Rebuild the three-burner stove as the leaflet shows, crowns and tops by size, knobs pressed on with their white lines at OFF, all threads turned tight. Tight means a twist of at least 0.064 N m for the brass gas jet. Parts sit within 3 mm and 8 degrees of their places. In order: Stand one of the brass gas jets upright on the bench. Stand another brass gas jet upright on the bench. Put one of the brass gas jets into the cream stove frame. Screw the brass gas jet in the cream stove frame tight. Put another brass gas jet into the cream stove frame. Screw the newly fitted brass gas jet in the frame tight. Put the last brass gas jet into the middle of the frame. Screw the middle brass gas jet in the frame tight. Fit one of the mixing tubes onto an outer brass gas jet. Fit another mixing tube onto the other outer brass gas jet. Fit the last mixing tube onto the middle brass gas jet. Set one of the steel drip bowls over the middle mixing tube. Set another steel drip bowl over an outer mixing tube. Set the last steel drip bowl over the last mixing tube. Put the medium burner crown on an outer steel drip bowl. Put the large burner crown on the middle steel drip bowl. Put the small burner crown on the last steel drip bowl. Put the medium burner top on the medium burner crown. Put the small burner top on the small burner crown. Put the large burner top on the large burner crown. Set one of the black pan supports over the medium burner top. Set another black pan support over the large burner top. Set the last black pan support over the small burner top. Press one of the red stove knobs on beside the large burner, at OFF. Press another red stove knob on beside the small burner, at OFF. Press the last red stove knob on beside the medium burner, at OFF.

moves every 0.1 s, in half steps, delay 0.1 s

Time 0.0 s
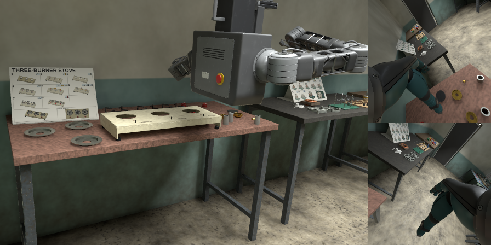C516 R654544653500600500588500548096t515488623i521606624m504606625r487607622e664513556 L585540733500600500413500451096t515512623i521394624m504394625r487393622e497552707

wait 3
Re500496500 Le500500496
R500502500 L500502500
Re502490498 Le499498492
Re502490498 Le499498492
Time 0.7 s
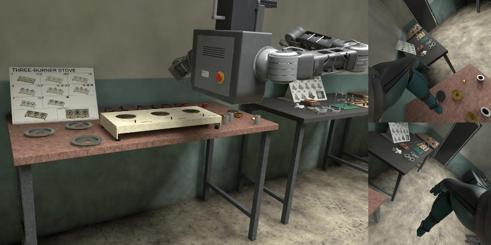C516 R654545653500600500588500548096t515488623i521606624m504606625r487607622e664512556 L585540733500600500413500451096t515512623i521394624m504394625r487393622e497551707

Re502486498 Le499494490
Re502488498 Le499496488
Re502484498 Le497494488
Re502482498 Le496492486
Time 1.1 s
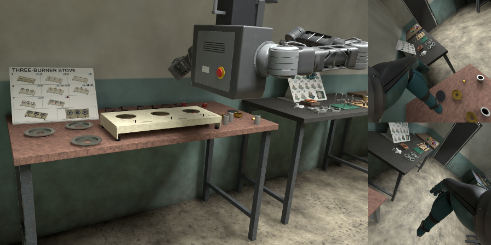C516 R654544653500600500588500548096t515488623i521606624m504606625r487607622e664510556 L585540733500600500413500451096t515512623i521394624m504394625r487393622e497551705

Re502482498 Le496492484
Re502480498 Le496488482
Re502480498 Le494488481
Re502478498 Le493486479
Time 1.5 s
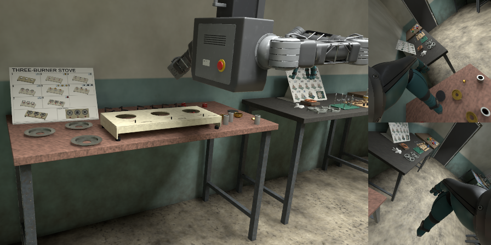C516 R654545653500600500588500548096t515488623i521606624m504606625r487607622e665506556 L585540733500600500413500451096t515512623i521394624m504394625r487393622e496549702

Re502476498 Le493484477
R500502500e502474498 Le491480477
Re502474498 Le491478477
Re500474498 Le491478477
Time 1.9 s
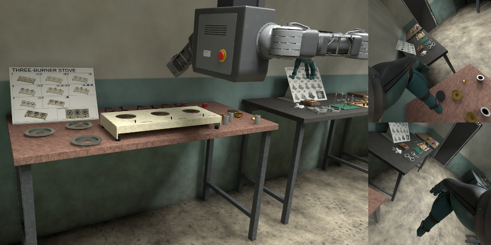C516 R654544653500600500588500548096t515488623i521606624m504606625r487607622e665502555 L585541733500600500413500451096t515512623i521394624m504394625r487393622e495546697

Re500476498 Le491478477
Re500476498 Le491476477
Re500476498 Le491474477
Re500474500 Le491472477
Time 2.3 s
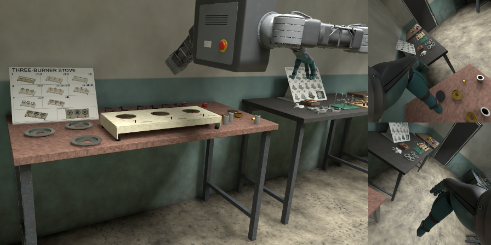C516 R654545653500600500588500548096t515488623i521606624m504606625r487607622e665497555 L585541733500600500413500451096t515512623i521394624m504394625r487393622e493541693

Re498474500 Le491472477
Re498474500 Le491470477
Re498474500 Le491470477
Re498476500 L500500500e491468479
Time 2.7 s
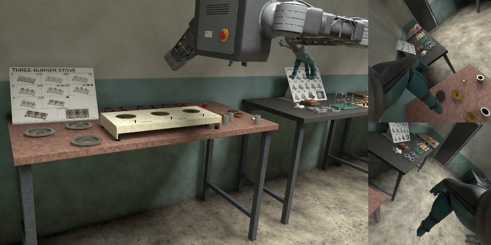C516 R654545653500600500588500548096t515488623i521606624m504606625r487607622e665491555 L585541733500600500413500451096t515512623i521394624m504394625r487393622e492535688

Re498476500 Le491468479
R498498500e496474500 L500498500e493468479
Re496474500 Le493468479
Re496478500 Le494470483
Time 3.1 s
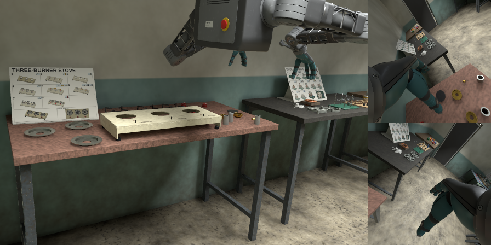C516 R654544653500600500588500548096t515488623i521606624m504606625r487607622e664486555 L585541733500600500413500451096t515512623i521394624m504394625r487393622e490529684

Re496482500 Le494474487
Re498484500 Le497478488
Re498484500 Le497480488
Re498486500 L500498500e497482490
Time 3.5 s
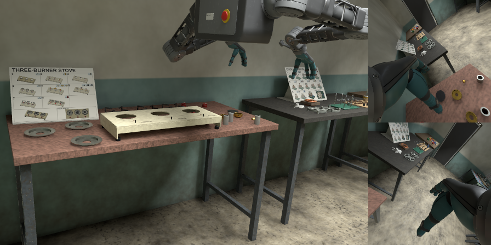C516 R654544653500600500588500548096t515488623i521606624m504606625r487607622e663482556 L585541733500600500413500451096t515512623i521394624m504394625r487393622e489523681

Re498490500 Le497486492
hold
R502498500e500494498 Le500492496
Re500494498
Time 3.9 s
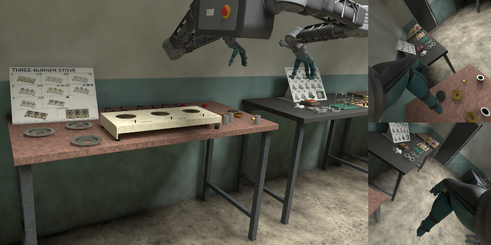C516 R654545653500600500588500548096t515488623i521606624m504606625r487607622e663480556 L585541733500600500413500451096t515512623i521394624m504394625r487393622e489520680

hold
hold
hold
hold
R500498500
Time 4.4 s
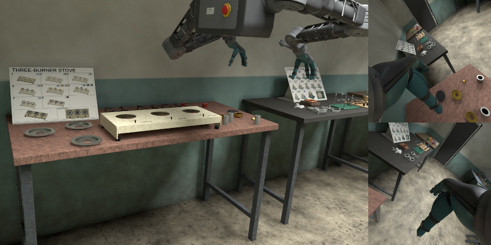C516 R654545653500600500588500548096t515488623i521606624m504606625r487607622e663480556 L585541733500600500413500451096t515512623i521394624m504394625r487393622e489519679

B500500504
B500500511
B500500520
B500500528
B500500537
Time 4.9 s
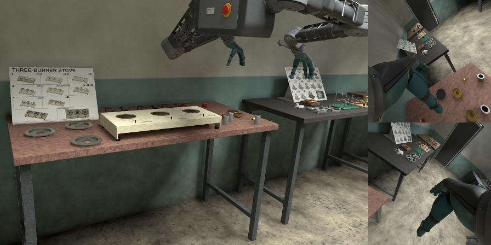C516 R652544656500600500586500550096t515488623i521606624m504606625r487607622e663480559 L581540734500600500414500449096t515512623i521394624m504394625r487393622e486519677

B500500546
B500500554
B500500561
B500500567
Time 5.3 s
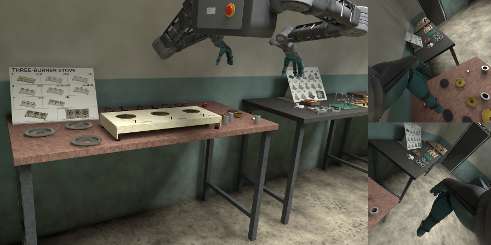C516 R642544668500600500580500560096t515488623i521606624m504606625r487607622e665480573 L562540736500600500421500439096t515512623i521394624m504394625r487393622e475519669

B500500572
B500500577
B500500582
B500500586
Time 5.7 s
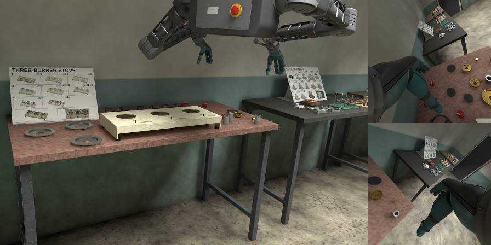C516 R622544684500600500567500575096t515488623i521606624m504606625r487607622e663480595 L530540736500600500434500425096t515512623i521394624m504394625r487393622e458520653

B500500588
B500500590
B500500591
B500500590
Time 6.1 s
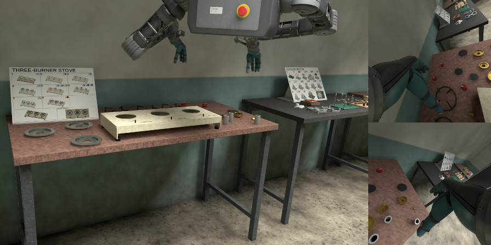C516 R595544698500600500547500589096t515488623i521606624m504606625r487607622e655480623 L493540726500600500454500411096t515512623i521394624m504394625r487393622e443520628

B500500589
L502500500 B500500587
B500500584
B500500580
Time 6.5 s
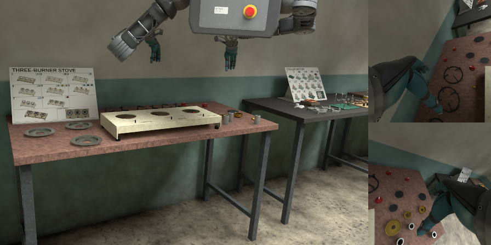C516 R559544706500600500520500598096t515488623i521606624m504606625r487607622e637480653 L454540705500600500481500402096t515512623i521394624m504394625r487393622e432520594

B500500575
B500500570
B500500564
B500500557
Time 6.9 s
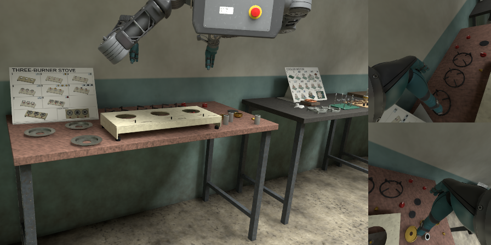C516 R536544706500600500502500600096t515488623i521606624m504606625r487607622e624480665 L432540685500600500499500400096t515512623i521394624m504394625r487393622e431520575

B500500550
B500500542
B500500533
B500500524
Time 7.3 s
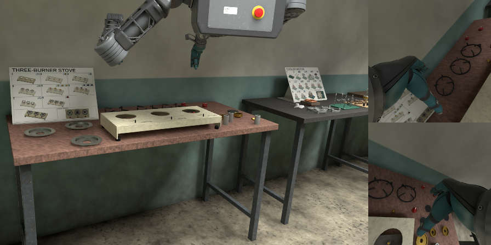C516 R517544703500600500488500599096t515488623i521606624m504606625r487607622e611480675 L418540667500600500513500401096t515512623i521394624m504394625r487393622e432520558

B500500516
hold
hold
hold
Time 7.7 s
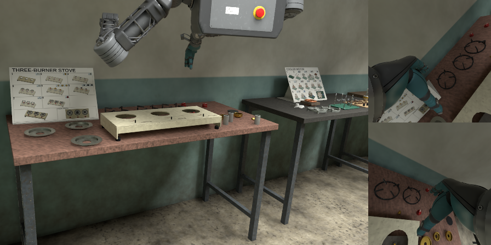C516 R511544701500600500483500598096t515488623i521606624m504606625r487607622e606480678 L413540660500600500518500402096t515512623i521394624m504394625r487393622e434520552

hold
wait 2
Ri499500500m500493500r500499500
Ri497500500m500467494r500480501
Ri495500500m501444473r501448487
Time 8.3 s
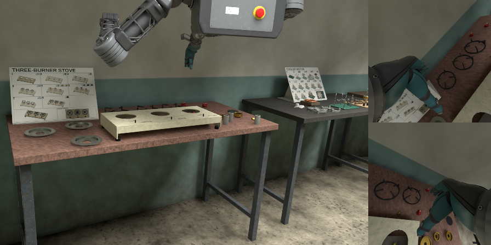C516 R511544701500600500483500598096t515488623i521606624m504605625r487607622e606480678 L413540661500600500518500402096t515512623i521394624m504394625r487393622e433519553

Ri495500500m502448456r502437457
Rm501470460r502456447
Rr502484459
Rm501498492r501498485
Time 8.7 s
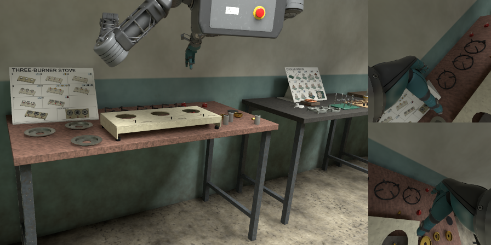C516 R511544701500600500483500598072t515488623i516605624m505545586r489541585e606480678 L413540661500600500518500402096t515512623i521394624m504394625r487393622e433519553

Rm501500494r500500494
hold
Rm500500497
Rt500505502i500490502 L500504498
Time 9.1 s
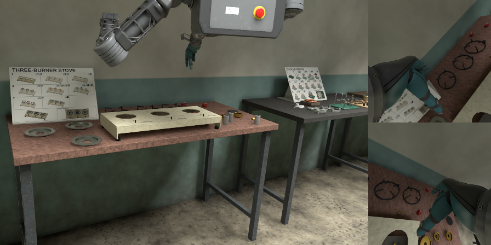C516 R511544701500600500483500598072t515488623i515605624m506544575r490540567e606480678 L413540661500600500518500402096t515512623i521394624m504394625r487393622e433519553

Rt500512501i500483498 L494522487
Rt500511501i500484497 L487546473
Rt500511499i500487489 L481568460
Rt500510494i501488484 L477580454
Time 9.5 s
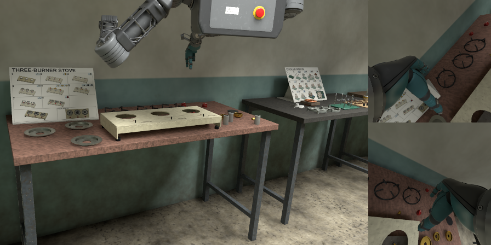C516 R511544701500600500483500598053t515498625i515589623m506544574r490540566e606480678 L412545658500600500518500402096t515512623i521394624m504394625r487393622e436520550

Rt500512488i501489487 L476586450
Rt500512484i501490493 L476588450
Rt501511487i501491499 L476588448
Rt501512493i500495500 L476586450
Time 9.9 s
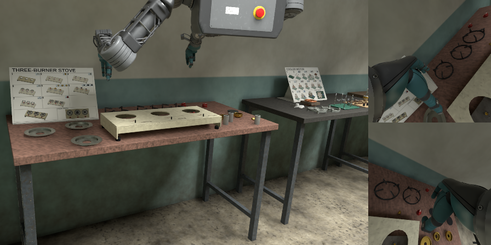C516 R511544701500600500483500598032t516512614i516575608m506544574r490540566e606480678 L408561649500600500518500402096t515512623i521394624m504394625r487393622e443522542

Rt501510497i500497500 L479574458500500500500
Rt500503499i501494498m500500499r500500499 L484558468
Rt500499500i500499500m500500501r501500500 L490532481
Rt500499500m500500501
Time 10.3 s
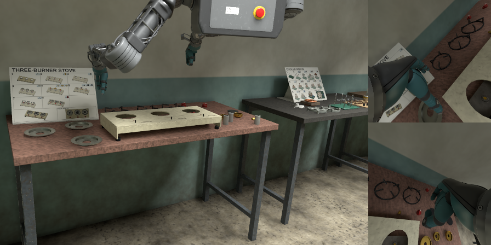C516 R511544701500600500483500598017t517524606i517568608m506543574r490540566e606480678 L404576640500600500518500402096t515512623i521394624m504394625r487393622e448522537

Rt500501500i500499500m500500501
Rt500508498i501493497m500500497r500501498
Rt500502499i500498499m500500499r499500500
Rt501501500i500503501
